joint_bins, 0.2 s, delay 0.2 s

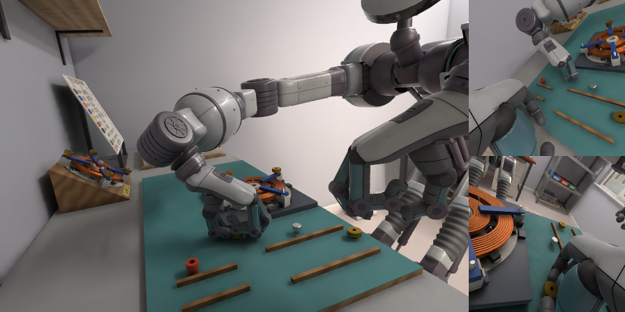R joints 118 -1 -95 45 127 -93 -104, 782 162 12, 0 0 -100, -86 51 1, 14, tips 24 35 133, 26 82 135, 9 55 92. L joints 150 84 -115 118 91 -54 4, 642 389 126, 0 0 -100, -86 51 0, 17, tips 24 -32 133, 26 -84 135, 9 -54 93. Torso joints 362. Base. Camera 923 626 313, -30 -92 -25, -94 33 -9

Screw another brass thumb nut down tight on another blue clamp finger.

128 128 128 128 128 128 128 16 128 129 128 129 126 128 128 128 128 128 128 128 128 128 128 128 36 128 128 128 128 128 128 128 128 128 128 128 128 128
